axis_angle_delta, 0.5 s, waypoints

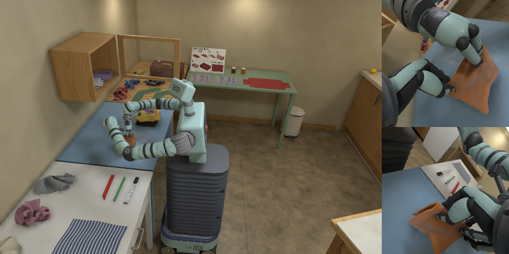R 469 -92 137, 0 0 -100, -10 99 0, 4, tips 12 25 104, 18 41 105, 4 43 106. L 549 -85 136, 0 -5 -100, -9 99 -5, 2, tips 13 -24 105, 18 -39 105, 3 -39 106. Base. Camera -16 1445 1227, 3 -84 -54, -100 -7 5

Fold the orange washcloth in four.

right position: 0.4 -3.9 1.8; rotation: -1.00 -0.07 0.00 3.2; gripper: 0.0; thumb: 0.6 4.0 -2.1; index: -0.4 -2.5 -1.6; middle: 0.0 -1.5 -0.8
left position: 0.4 -4.0 1.8; rotation: -1.00 -0.05 0.00 2.8; gripper: 0.0; thumb: 0.5 -4.1 -2.2; index: -0.4 2.4 -1.6; middle: 0.2 1.4 -0.9
base: 0.0 0.0 0.0
